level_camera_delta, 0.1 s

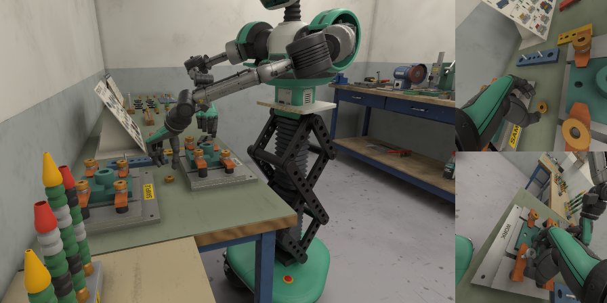R -60 290 977, 0 100 -1, 17 -1 -99, 11, tips 16 29 106, 18 64 108, 6 45 62, -10 43 56, -22 42 51. L -190 319 797, 0 100 0, 86 -1 -52, 38, tips 15 -20 125, 24 -73 125, 6 -73 126, -10 -40 66, -21 -39 59. Base. Camera 381, 0 33 94, 100 1 0

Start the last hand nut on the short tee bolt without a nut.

R501512499500500500489t500504498i501493497m500499501r500500500l500500500 L501511499501499501501t500501500i500500500m499501500r500500500l501500500 B500500500
